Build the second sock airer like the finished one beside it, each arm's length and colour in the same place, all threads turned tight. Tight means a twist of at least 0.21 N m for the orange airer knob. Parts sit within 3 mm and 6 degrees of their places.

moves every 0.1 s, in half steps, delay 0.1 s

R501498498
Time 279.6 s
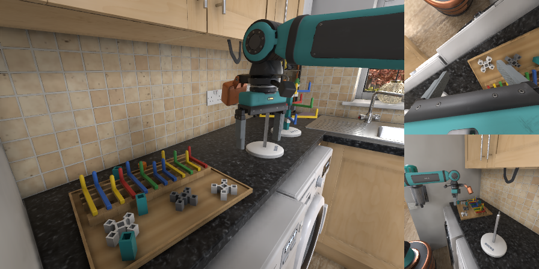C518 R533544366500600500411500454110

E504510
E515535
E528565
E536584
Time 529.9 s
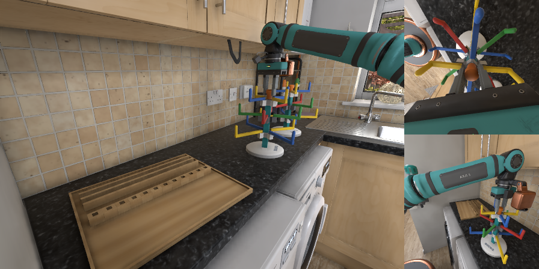C518 R568525460500600500444500583028

R504496497501634503500
R505496498501624503500
R505496497500604502500
R504496496500576502500
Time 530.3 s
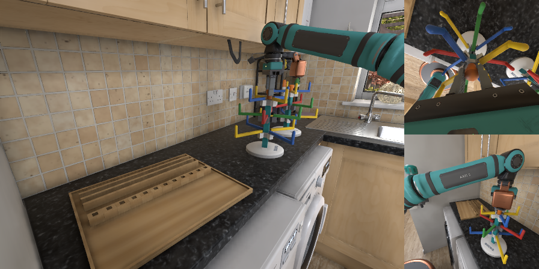C518 R568525460500600500510500600028

hold
hold
hold
hold
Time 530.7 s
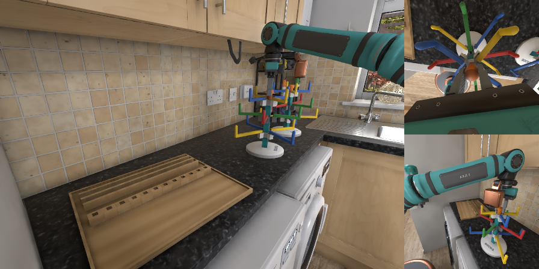C518 R568525460500600501535500594028

hold
R505496496500500500513
hold
hold
hold
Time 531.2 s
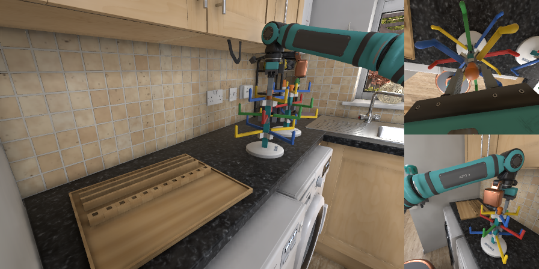C518 R569525460500600501535500594041

R500500500500496500500
R501498497500480500500
R501498497500458500500
R501498497500424500500
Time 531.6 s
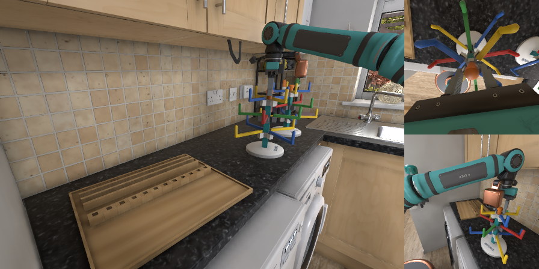C518 R569525460500600500533500594041

R501498498502396499500
R502498498502378500500
R502498498502370500500
R502498498502368500500
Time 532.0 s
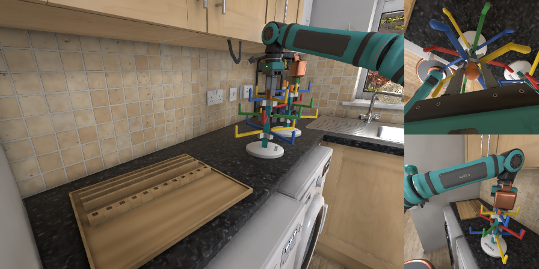C518 R569525460500600500487499599041

R503498499500366500500
R501498498501366498500
R501498498501366498500
R502498499503366500500
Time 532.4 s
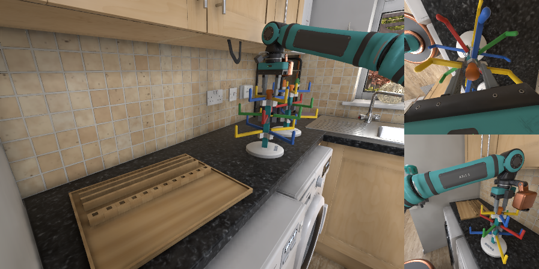C518 R569525460499600500425499566041

R502498499502366499500
R501496497502366499500
R502498498500370500500
R502498498500386500500
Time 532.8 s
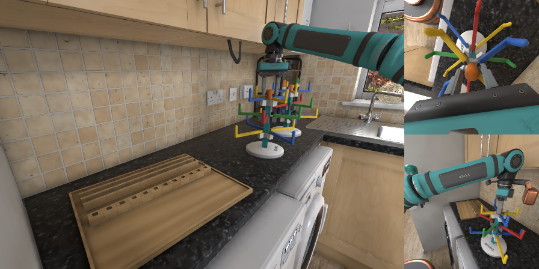C518 R569525460500600501400500500041

R502498498500408500481
R503498499500442500500
hold
R501498498500488500500
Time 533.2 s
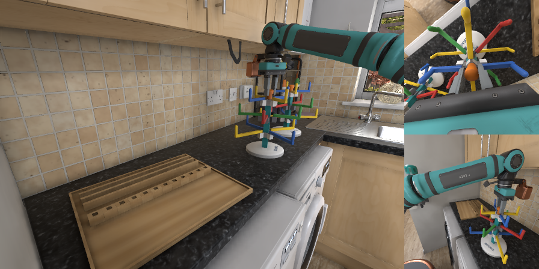C518 R569525460500600500414500448029

R501498498500500500500
R501498498500518500492
R501498498500542500500
R501498498500576500500
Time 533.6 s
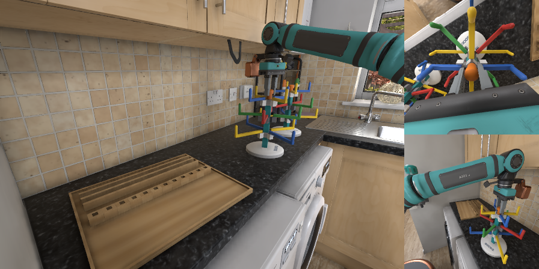C518 R569525460500600500416500446028

R501498498499604502500
R501498498499622502500
R502496499499630502500
R502496498500632502500
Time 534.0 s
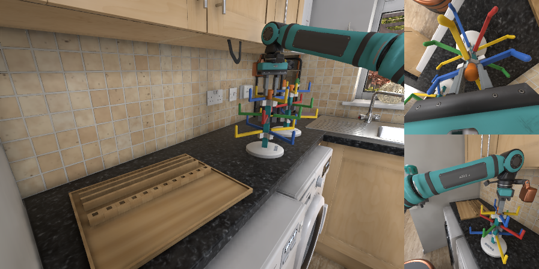C518 R569525460500600500401500490028

R502496498500634502500
R501496498500634502500
R504496498499634503500
R503496498500634503500
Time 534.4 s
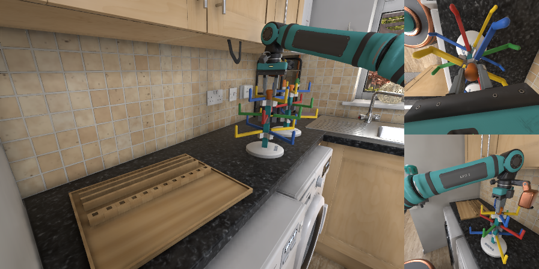C518 R568525460500600500418500557028

R503496497500634503500
R504496498501634503500
R503496497501630503500
R505496497500614502500
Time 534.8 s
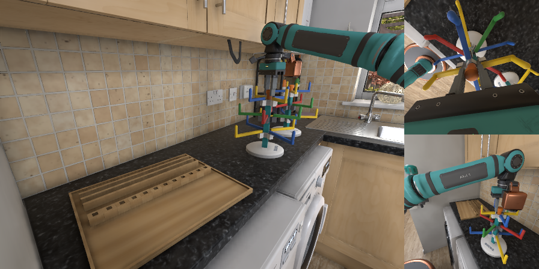C518 R568525460500600500476500597028

R504496496500592502500
R504496496500560502500
hold
hold
